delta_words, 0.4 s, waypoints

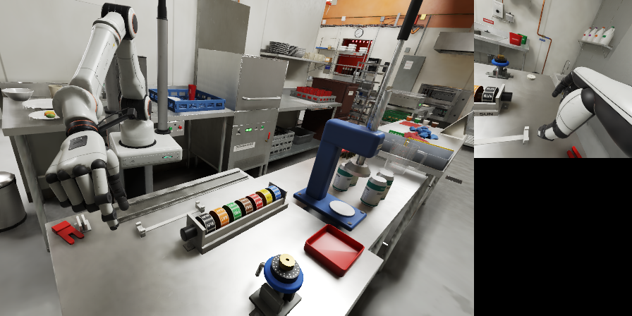R -218 342 400, 41 89 -21, 24 -33 -91, 63, tips 21 3 177, 21 113 178, 9 62 106, -14 57 94, -30 55 85. Camera 448, 5 41 91, 99 -13 0

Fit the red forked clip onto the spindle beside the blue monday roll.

R left 54 down 13 away 15 tipaway 5 cw 13 tipright 9 close 23t500519500i501487500m500500500r500500500l500500500
